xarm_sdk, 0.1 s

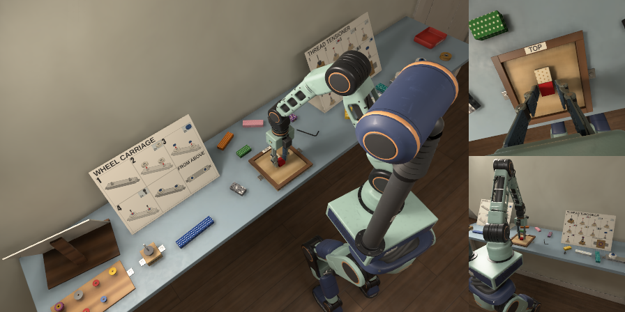R 410 168 37, -1 0 -100, 18 -98 0, 41. Base. Camera -335 613 1217, 58 -19 -79, -44 -89 -10
arm.set_servo_cartesian([409.6, 168.3, 37.0, -179.8, 0.4, 10.6])
arm.set_gripper_position(251)
base.move(0.0, 0.0, 0.0)

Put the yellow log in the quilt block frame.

arm.set_servo_cartesian([410.0, 167.4, 50.0, -179.8, 0.3, 10.6])
arm.set_gripper_position(497)
base.move(-0.1, 0.0, 0.0)
